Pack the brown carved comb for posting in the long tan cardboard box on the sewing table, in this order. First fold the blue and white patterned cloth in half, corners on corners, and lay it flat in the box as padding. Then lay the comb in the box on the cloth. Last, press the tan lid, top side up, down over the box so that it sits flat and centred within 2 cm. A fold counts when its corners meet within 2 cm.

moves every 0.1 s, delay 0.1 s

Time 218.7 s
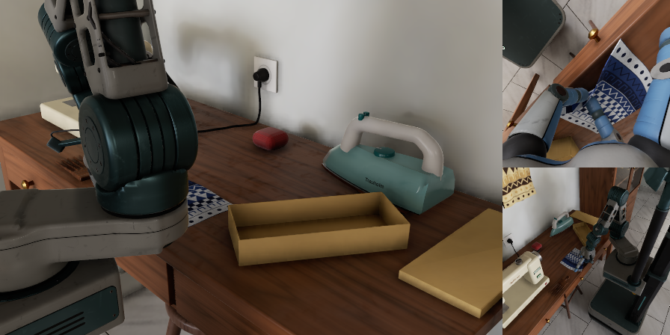C524 R445614473516598514571479567000t500492656i624500638m500511657r376500638e454496421

R520492519487501513500
R522493521487500513500
R524494523487500514500
R527497524488500514500
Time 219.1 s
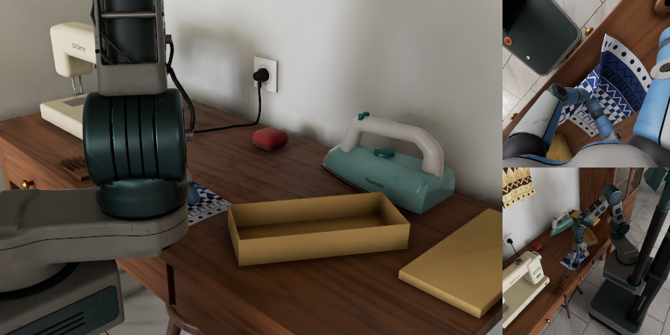C524 R453610480496600496573506568000t500492656i624500638m500511657r376500638e461499429

R528501525488500513500
R526506524490501510500
R523509521492501508500
R518511517494500506500
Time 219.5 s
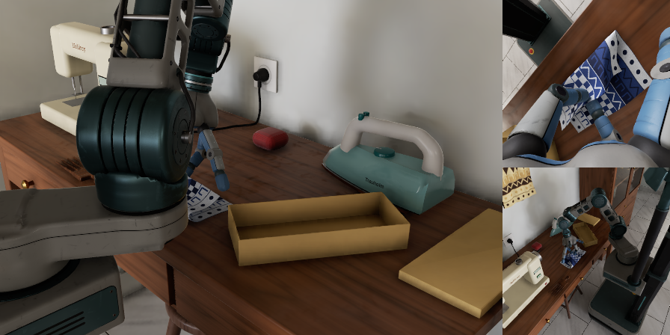C524 R464610490477595479569531565000t500492656i624500638m500511657r376500638e472507446

R514512514496500504500e515522523
R512511512497501503500
R511509509498501502500
R506506506499500501500
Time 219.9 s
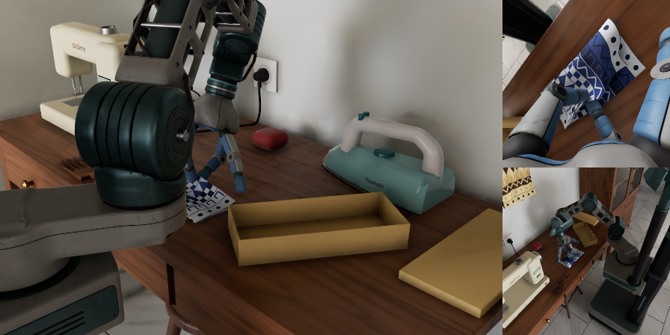C524 R471614496470591472567541562000t500492656i624500638m500511657r376500638e479516457

hold
hold
hold
hold
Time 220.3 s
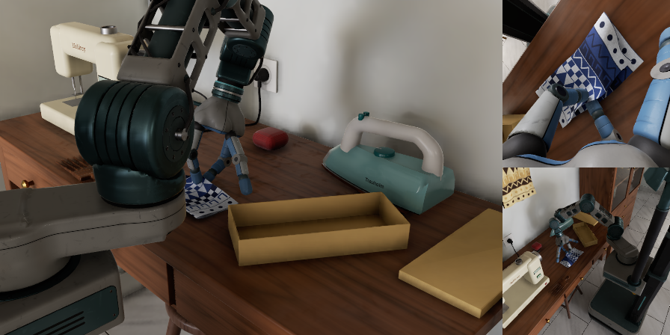C524 R472616498469591471566542562000t500492656i624500638m500511657r376500638e480518459

hold
hold
hold
hold
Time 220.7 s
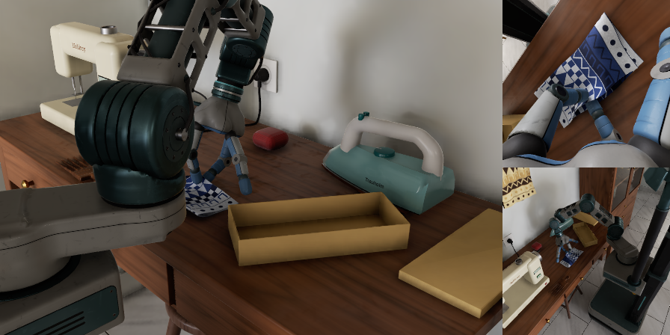C524 R472616498469591471567542562000t500492656i624500638m500511657r376500638e480518459

hold
R500500503
R500500506
R500500505
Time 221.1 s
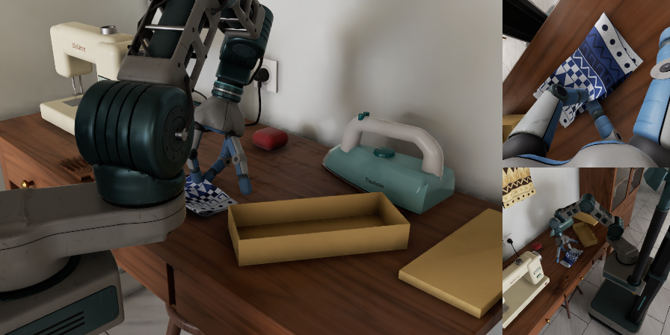C524 R472616498469591471567542562000t500493656i624500638m500511657r376500638e480518460

hold
hold
hold
Rt500490501i492500507m500506500r508500507
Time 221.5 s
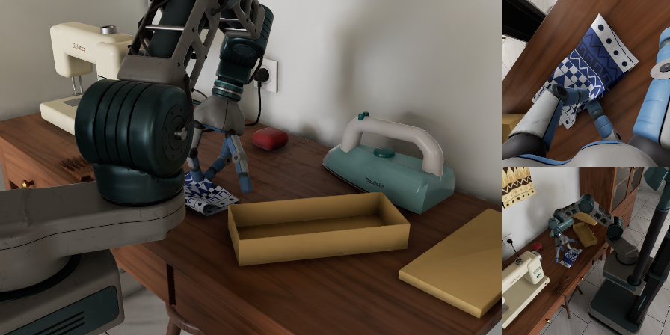C524 R472616500469591471567542562000t500493656i624500638m500511657r376500638e480519461

Rt500491499i490500508r510500508
Rt500491499m500506500
Rt500490499m500506499
Rt500487501m500506500
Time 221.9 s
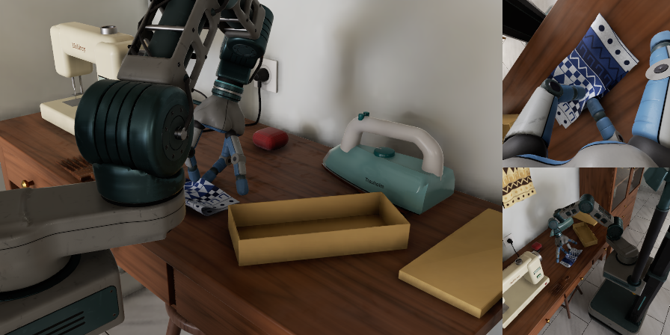C524 R472616500469591471567542562013t500484655i616500644m500516657r384500644e480519461

Rt500485502m500506500
Rt500483502m500508500
Rt500483502m500508501
Rt500486501m500507501
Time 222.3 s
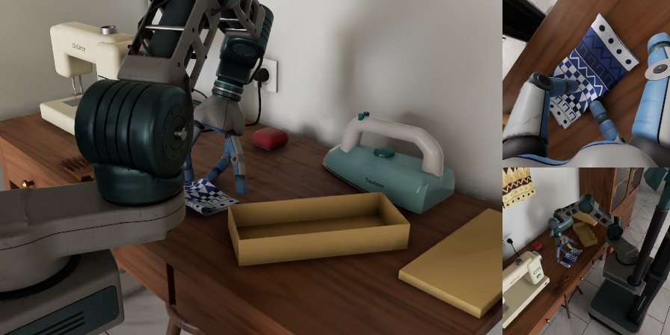C524 R472616500469591471567542562037t500467657i614500645m500523657r386500645e480519461

hold
Rm500503500
hold
hold
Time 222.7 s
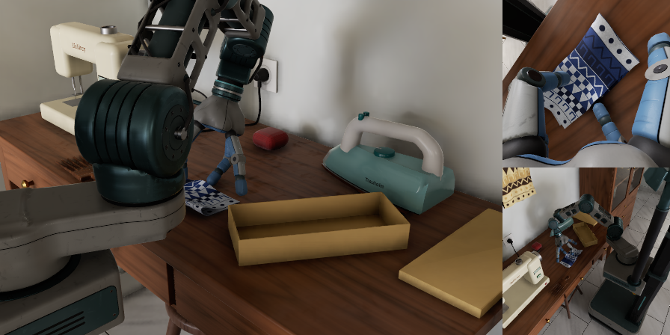C524 R472616500469591471567542562058t500453658i614500645m500530657r386500645e480519461

R501495501502500498500
R501490502504499496500
R500488500507495495500
R498491498508491494500
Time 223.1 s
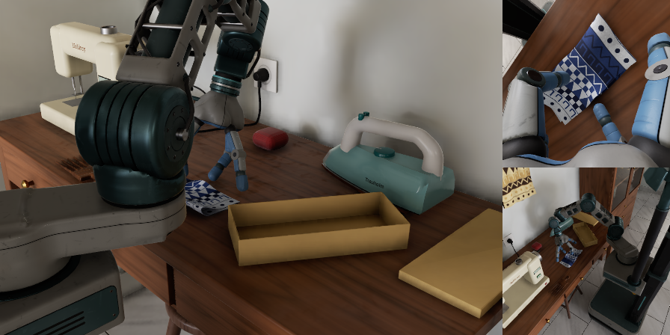C524 R473613500473593475567537564058t500453658i614500645m500531657r386500645e479517458

R495493496509489494500
R493495496509487494500
R493497495508487494500
R493498495508487495500
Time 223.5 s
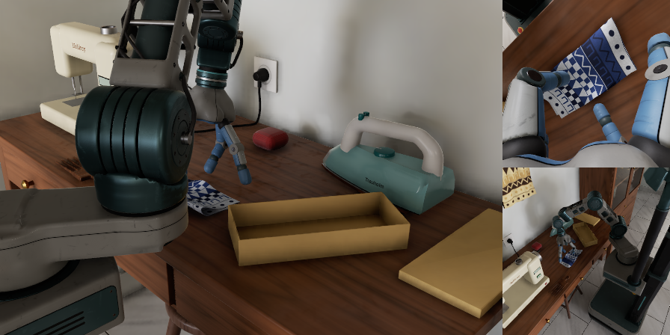C524 R471611499485598484557522579059t500453658i614500645m500531657r386500645e473511450

R493498495508486495500
R493498494508486495500
R492498494507487495500
R493498495507489495500
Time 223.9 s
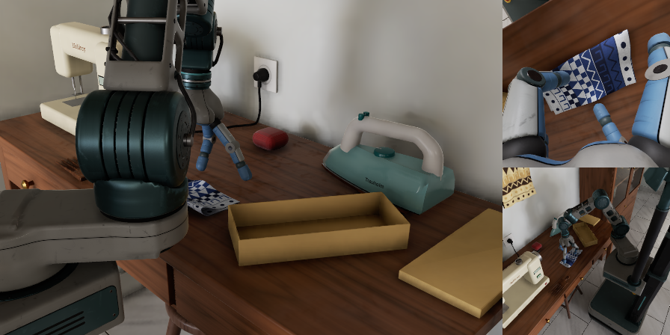C524 R468610497495600493541508591059t500453658i614500645m500531657r386500645e468506442

R495499496505491496500
R497500497503494498500
R499500499502497499500
hold
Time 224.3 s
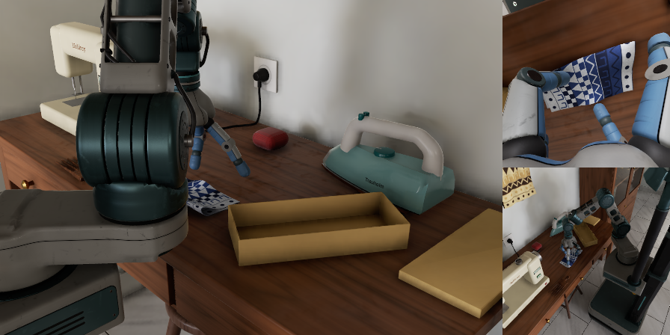C524 R466610496500600500530500595059t500453658i614500645m500531657r386500645e464504437

hold
hold
R500510499
R500519499
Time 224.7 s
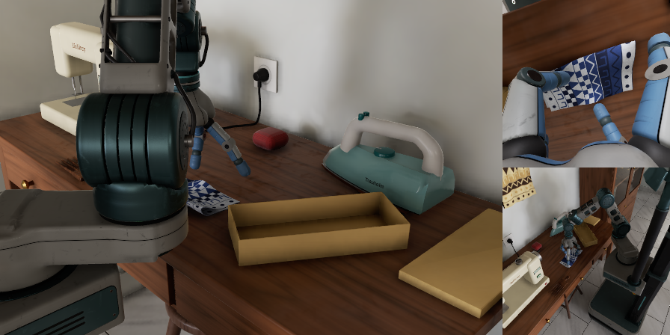C524 R466610496500600500529499596059t500453658i614500645m500531657r386500645e464504436

R501520499
R501516500
R500512500500501500500
R499508499500503500500
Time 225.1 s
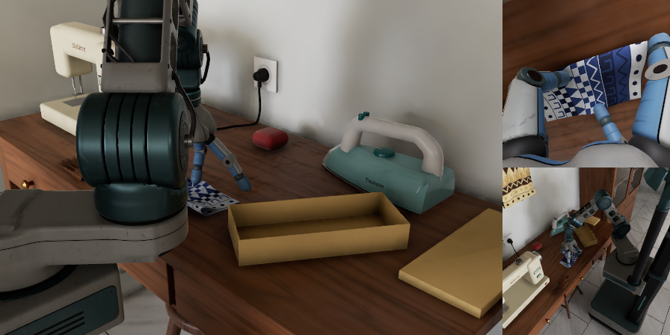C524 R467618495500600500530500595059t500453658i614500645m500531657r386500645e465506440

R499503499500508500500
R498501498500512500500
R497501498500515500500
R497501497500517500500
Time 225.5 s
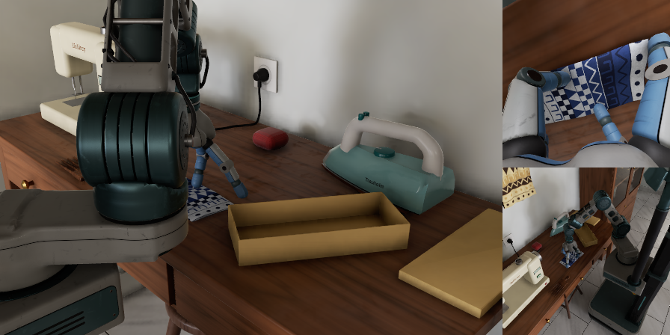C524 R466620495500600500542500591058t500453658i614500645m500531657r386500645e464507441

R497501497500518500500e500502495
R496501497500519500500
R497501497500519500500
R497501498500518500500
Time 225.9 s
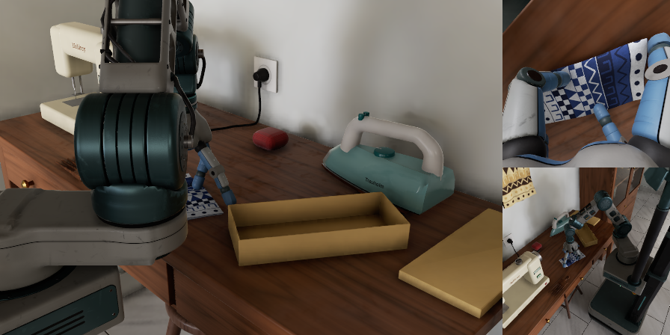C524 R465620493500600500565500576058t500454658i614500645m500531657r386500645e464507440

R496501498500518500500
R496501498501518500500
R496501498501518500500
R497501498500519500500
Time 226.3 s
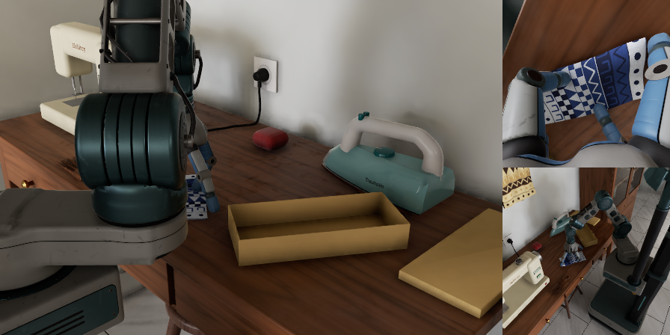C524 R463620493500600500583500555058t500454658i614500645m500531657r386500645e463506439

R497501498500519500500
R496501499500518500500
R496501499500518500500
R496501500500518500500
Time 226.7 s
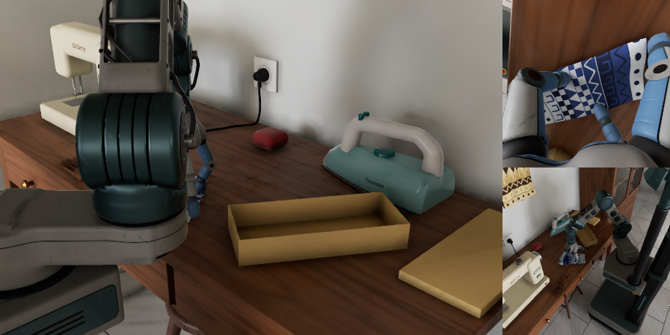C524 R462620492500600500595500530058t500454658i614500645m500531657r386500645e463506439

R496501500500518500500
R496501499500518500500
R496501499500519500500
R496501500500519500500
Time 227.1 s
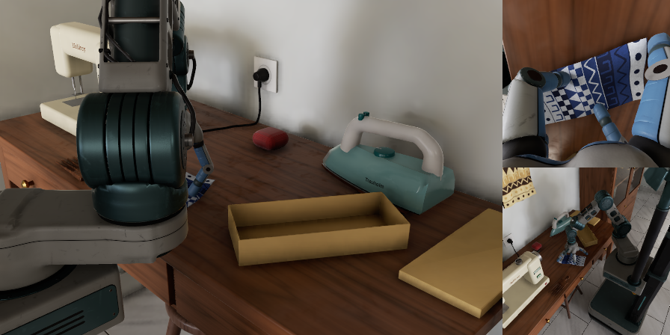C524 R460620492500600500600500503058t500454658i614500645m500531657r386500645e462506439

R496501500500518500500
R496501500500518500500
R496501500500518500500
R496501501500518500500
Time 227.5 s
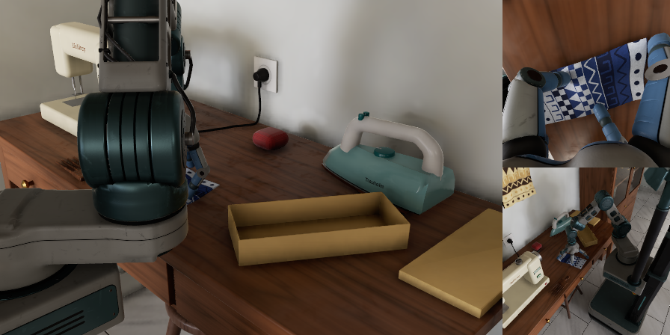C524 R459620492500600500597500476058t500454658i614500645m500531657r386500645e461506439

R497501501500516500500
R497499500500513500500
R498493499
R498487499500499500500
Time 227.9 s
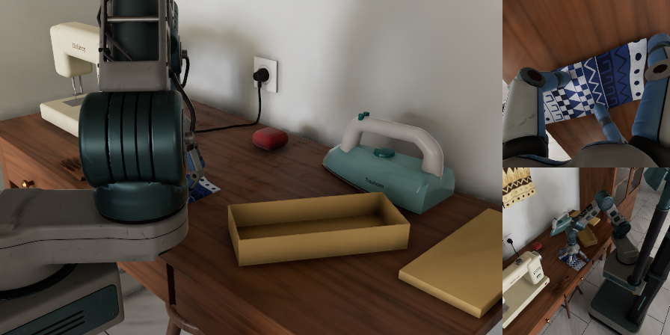C524 R457619492500600500590500455058t500453658i614500645m500531657r386500645e461505439

R497487498500492500500
R495491496500487500500
R494493496500483500500
R493494495500482500500
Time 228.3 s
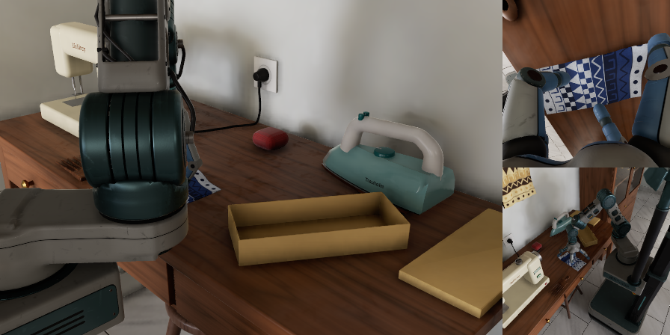C524 R456614491500600500595500468058t500453658i614500645m500531657r386500645e461503436

R493495495500482500500e498499491
R493495494499482500500
R493495494499482500500
R493495495500482500500
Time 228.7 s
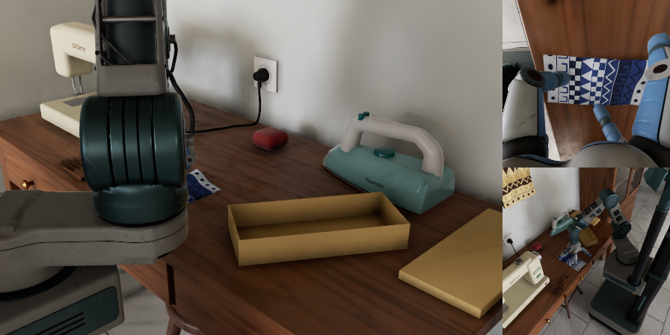C524 R453612488500600500600500495058t500453658i614500645m500531657r386500645e460502433

R493495495500482500500
R493495495500482500500
R493495495500482500500
R493495495500482500500
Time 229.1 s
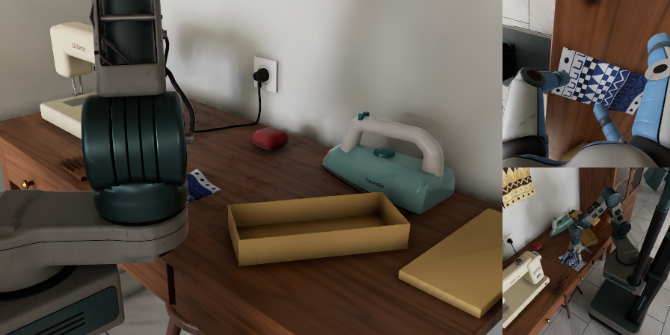C524 R449610486500600500597500523058t500453658i614500645m500531657r386500645e459501430

R494495495500483500500
R494496495500484500500
R495497496499488500500
R497498498499492500500
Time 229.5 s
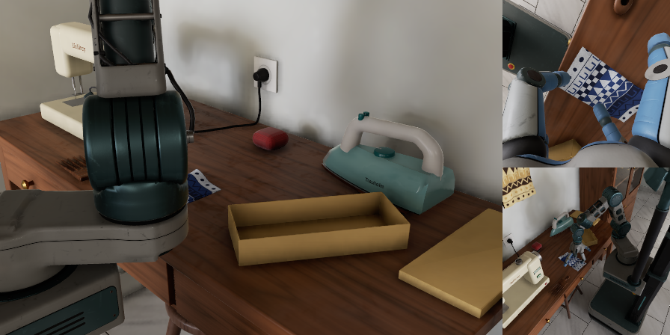C524 R447608484500600500589500546058t500453658i614500645m500531657r386500645e458499428

R499499500500496500500
hold
R500500499500500500500
hold
R500500500t500510500i508500494m500494501
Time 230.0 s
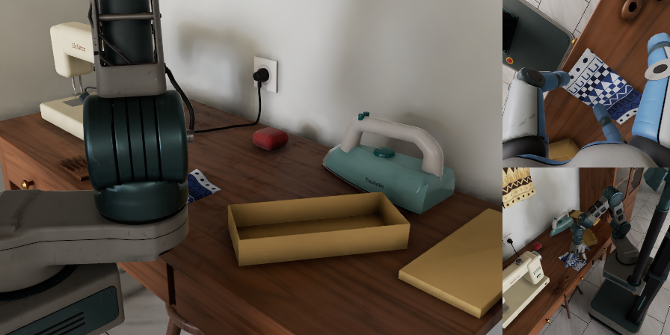C524 R446608484500600500586500551058t500453658i614500645m500531657r386500645e458499427

hold
Rm500494501
Rm500494501
Rm500494501
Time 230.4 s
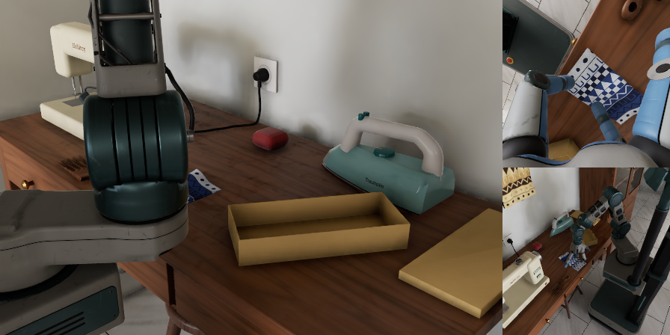C524 R446608484500600500586500551043t500463658i621500640m500525658r386500645e458499427

Rm500494501
Rm500494501
Rm500493500
Rm500491498
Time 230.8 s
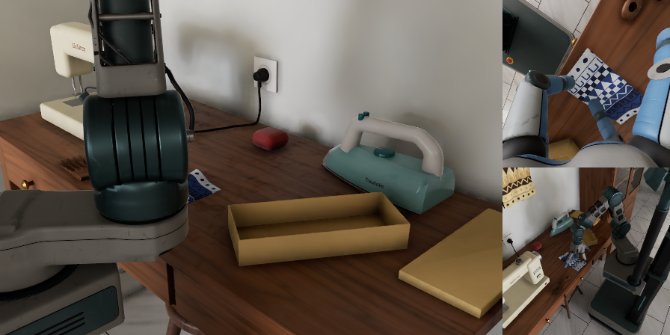C524 R446608484500600500586500551036t500463658i622500640m500518660r386500645e458499427

hold
hold
R497504499500497501500
R493509497499493501500
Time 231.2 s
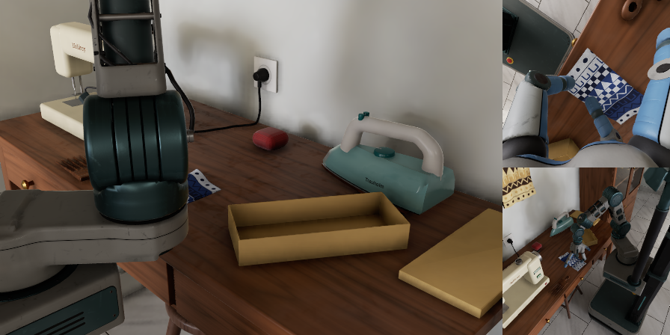C524 R446608484500600500586500552028t500463658i622500640m500510658r386500645e458499427

R489514496498490502500
R486517496498488503500
R488517496499489502500
R491515497499492502500
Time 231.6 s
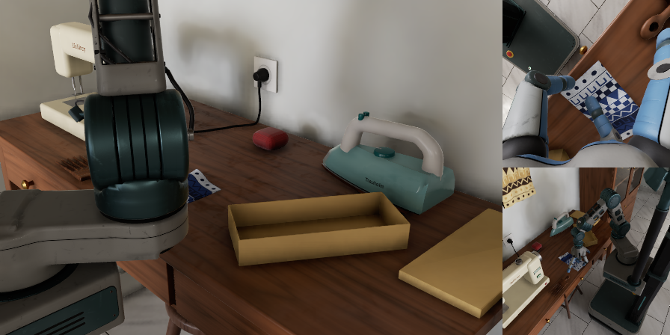C524 R441614482497600497577504564028t500463658i622500640m500510658r386500645e457501431

R495513499
R498511499
R496507495
R491502491501500499500
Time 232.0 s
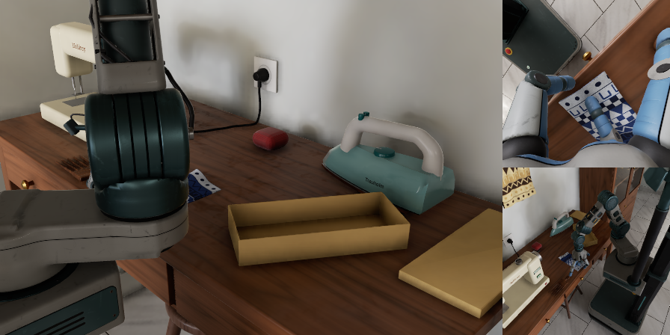C524 R439619481496600496573505568027t500463658i622500640m500509657r386500645e455503435

R491502491503500496500
R493502493506500493500
R494503493509500491500
R494504493511500489500
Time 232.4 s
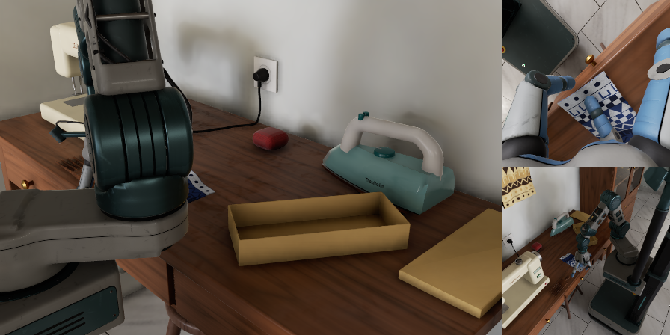C524 R436620478505600505573493568026t500463658i622500640m500509657r386500645e451501431

R494504493511500487500
R494504494511500487500
R494505494512500487500
R494505494512500487500
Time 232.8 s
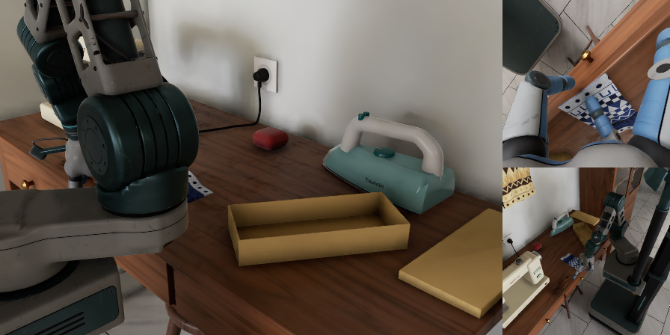C524 R434621476524595522570468564030t500463658i622500640m500512658r386500645e442501428

R494505494511499487500
R495504495510499488500
R496503496508500491500e472507503
R497502497506500494500e478503506
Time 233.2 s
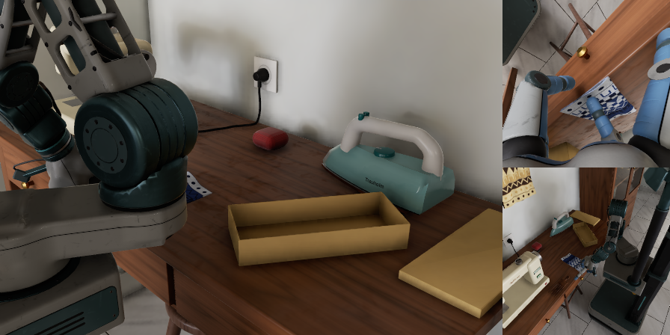C524 R432621475538586534563449559031t500463658i622500640m500513659r386500645e432504428

hold
R500501500501500499500
hold
hold
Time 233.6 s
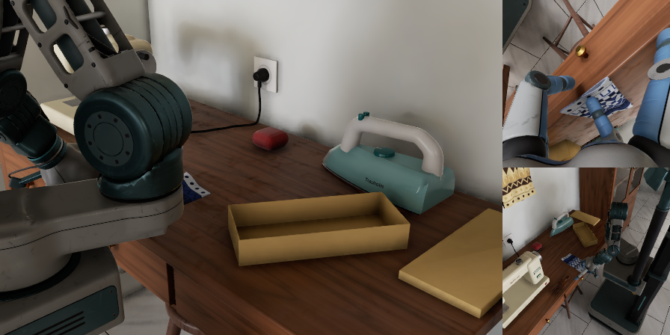C524 R432622475541583538561444556030t500463658i622500640m500512659r386500645e427505429

hold
hold
Rt500511500m500492495
Rt500508503
Rt500509502m500492495
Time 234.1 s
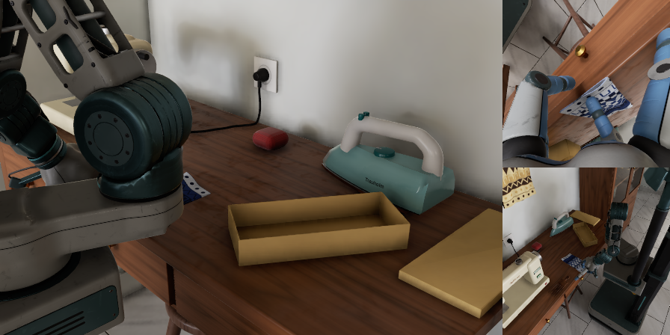C524 R432622475541583538560444557027t500466658i622500640m500512658r386500645e427505429

Rt500512500
Rt500515497
Rt500516496
Rt500517495
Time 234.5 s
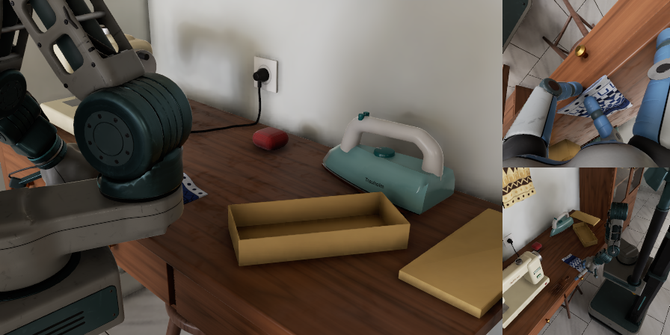C524 R432622475541583538560444556008t500481659i622500640m500508655r386500645e427505429

Rt500515495
hold
hold
hold
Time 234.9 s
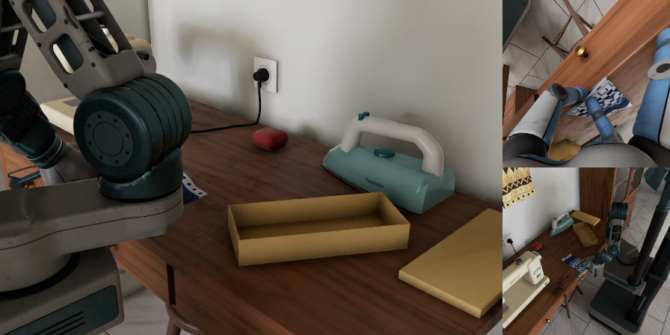C524 R432621475541583538560444556002t500490658i622500640m500511656r386500645e427505429

R503495502497500503500
R505487505495500506500
R508480507493501508500
R509475508491501509500
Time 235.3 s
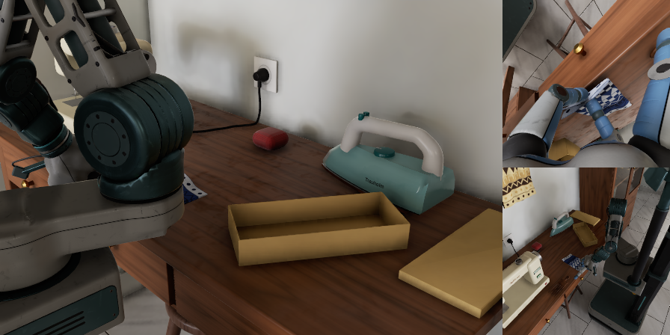C524 R433618476537587534563450559001t500491657i622500640m500511656r386500645e432502429

R512470511492500509500
R515466514493500508500
R517464516494500507500
R518463518495500505500
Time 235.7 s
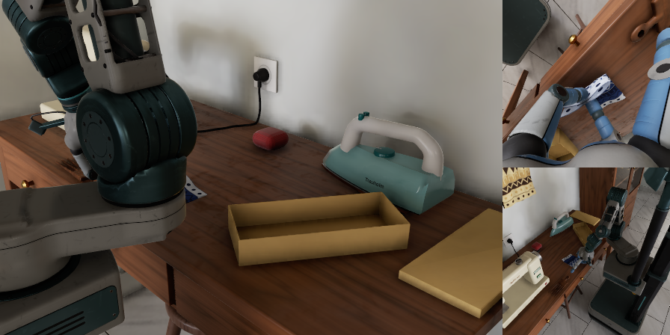C524 R438604480525594524569466564001t500491657i622500640m500511657r386500645e450496423

R519462518495500504500
R519461518495501504500
R519461518496501504500
R518462517496500504500
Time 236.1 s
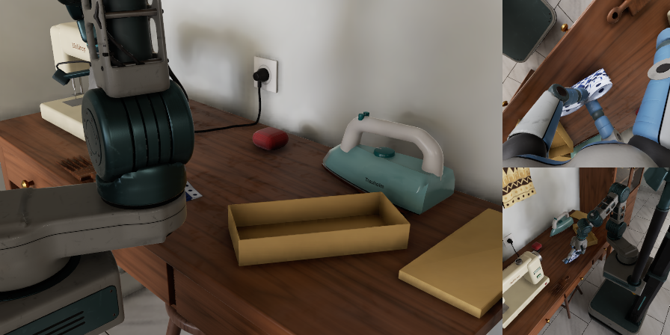C524 R446588488518597517571476566001t500491657i622500640m500511657r386500645e458494417

R517462517496500504500
R517461517496501504500
R520463515496501504500
R525466511496502503500
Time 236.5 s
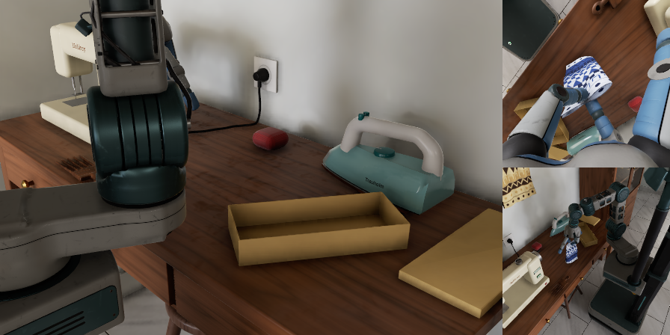C524 R454571495511599511572485567001t500491657i622500640m500511657r386500645e460494418

R532476503497504501500
R538486495499505499500
R542494489500506498500
R544498486501507497500
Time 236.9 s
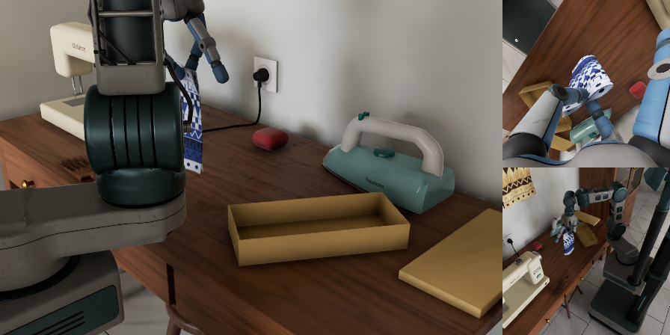C524 R471561494510599508577488563001t500491657i622500640m500511657r386500645e461494418

R543500486501507497500
R543500485501507497500
R543500485501507497500
R543500485501507497500
